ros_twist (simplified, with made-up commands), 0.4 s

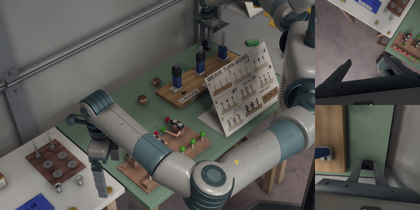R 449 -828 34, 0 0 -100, 74 -67 0, 42. L 628 426 381, 0 0 -100, 0 -100 0, 128. Base. Camera 304 1227 1357, 16 -74 -65, -98 -17 -5

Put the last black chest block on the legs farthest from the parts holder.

right_twist: {linear: {x: 0.000, y: -0.002, z: 0.010}, angular: {x: 0.01, y: 0.01, z: 0.00}}
right_gripper: {position: 0.033}
left_twist: {linear: {x: 0.000, y: 0.000, z: 0.000}, angular: {x: 0.00, y: 0.00, z: 0.00}}
left_gripper: {position: 0.128}
cmd_vel: {linear: {x: 0.000, y: 0.000}, angular: {z: 0.000}}
